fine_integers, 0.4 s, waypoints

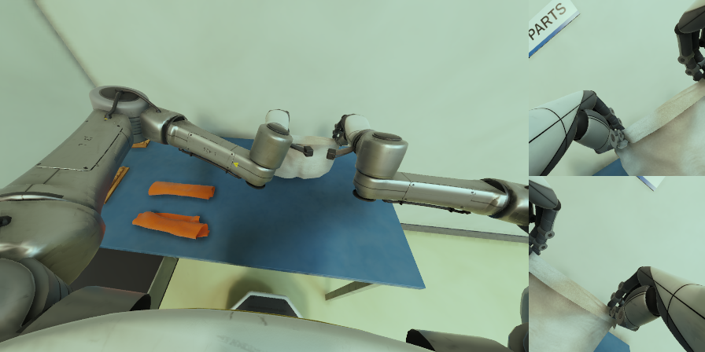R 618 -186 371, 51 -1 -86, 86 -1 51, 0, tips 19 51 131, 27 61 135, 6 59 135, -11 54 132. L 621 4 370, 51 -1 -86, -86 0 -51, 0, tips 19 -51 132, 24 -61 137, 6 -58 135, -11 -52 131. Base. Head 6 50. Camera 133 7 738, 64 7 -77, 11 -99 0
61833,-18580,37069,19228,19063,5229,0,1879,5065,13148,2683,6093,13545,635,5909,13495,-1103,5444,13158,62083,418,37032,-19195,19318,-5343,0,1874,-5068,13209,2396,-6090,13663,590,-5762,13486,-1145,-5232,13140,0,0,0,1055,8737

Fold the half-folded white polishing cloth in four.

61860,-18601,38010,19216,18889,5427,0,2178,7559,11748,2147,4158,12668,596,4965,13047,-1105,5482,13159,62147,430,37954,-19102,19206,-5506,0,2171,-7739,11743,2084,-3690,12563,571,-4834,13004,-1146,-5221,13140,10,-1,-1,1072,8739
